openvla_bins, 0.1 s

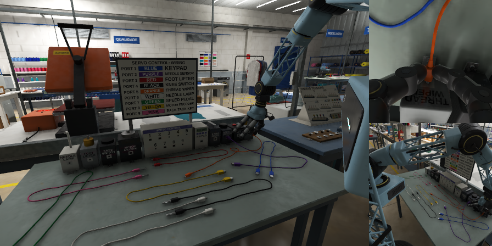R 423 58 1100, -7 89 44, -90 14 -42, 6, tips 0 -17 175, 30 126 156, 0 12 177, -30 126 156. Camera 451, -1 -95 -30

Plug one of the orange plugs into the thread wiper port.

128 127 130 128 125 127 0 128 128 128 128 128 128 128 128 128 128 128 128
